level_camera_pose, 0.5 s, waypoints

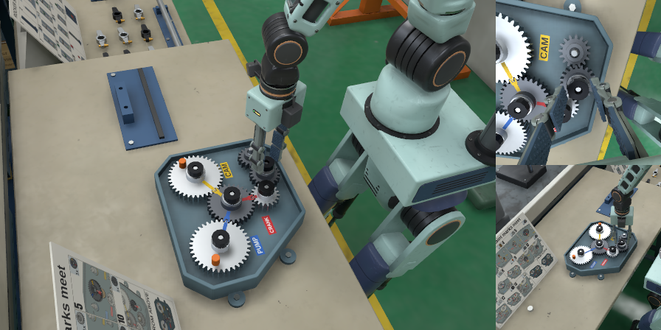R 90 727 653, 0 100 0, 71 -1 70, 40. Base. Camera 828, 5 75 65, 100 -7 0
R522682413500600500571499570040 B500500500

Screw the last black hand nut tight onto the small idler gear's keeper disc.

R522682413500600500571500570018
